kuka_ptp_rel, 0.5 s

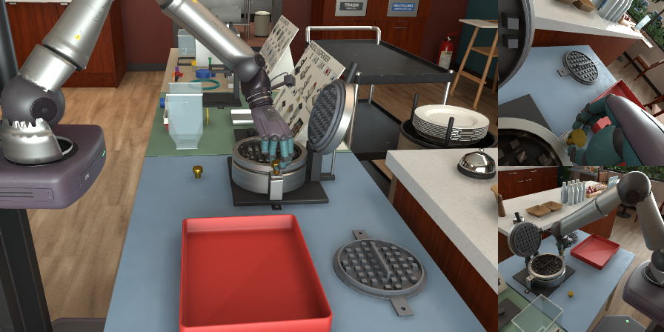R joints -42 42 -21 94 -31 48 107, 557 127 112, -1 0 -100, 50 -86 -1, 20, tips 16 29 124, 24 64 125, 7 64 125, -9 40 59, -21 39 54. Torso joints 636. Base. Camera 468 -865 581, 2 90 -44, 100 -1 2

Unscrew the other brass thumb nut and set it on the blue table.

PTP_REL {A1 17.72, A2 -8.19, A3 11.02, A4 12.44, A5 -17.76, A6 -34.98, A7 -33.86}
GRIP(4.7)
SET_thumb({thumb_x -0.2, thumb_y 1.0, thumb_z 0.2})
SET_ring({ring_x -0.7, ring_y 1.2, ring_z -2.2})
SET_little({little_x -0.8, little_y 1.7, little_z -1.9})
